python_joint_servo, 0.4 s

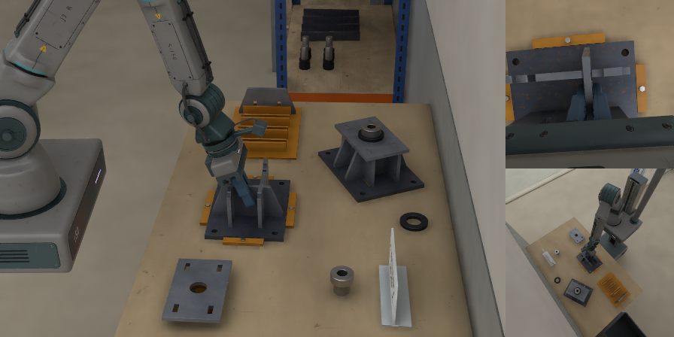R joints -19 31 -5 134 39 -7 -19, 484 87 52, 36 -2 -93, -7 -100 0, 8. Torso joints 584. Base. Camera 564 -1231 935, -5 85 -53, 100 3 -4
arm.servo_j([-0.339, 0.548, -0.085, 2.339, 0.672, -0.122, -0.340])
arm.gripper.move(0.008)
torso.move(0.584)
base.move(0.000, 0.000, 0.000)

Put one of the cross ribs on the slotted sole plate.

arm.servo_j([-0.339, 0.550, -0.085, 2.338, 0.672, -0.122, -0.340])
arm.gripper.move(0.038)
